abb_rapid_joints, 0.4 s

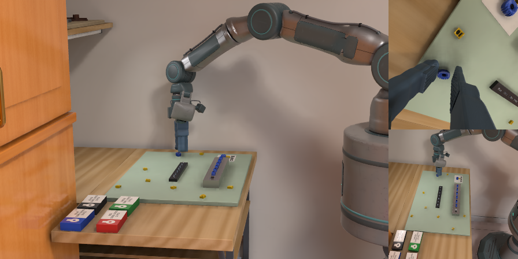R joints 11 69 54 9 64 -54, 728 -94 40, -9 16 -98, -62 76 19, 26. Torso joints 222. Base. Camera -243 1725 536, 44 -87 -21, -89 -45 -1
MoveAbsJ [10.6,69.1,53.6,9.2,64.5,-53.9], vmax, fine, tool0;
g_MoveTo 26.4;
Set_torso [221.8];
Set_base [0.0,0.0,0.0];

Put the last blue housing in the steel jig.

MoveAbsJ [10.8,70.1,53.4,9.8,64.0,-54.5], vmax, fine, tool0;
Set_base [0.0,-0.3,0.0];
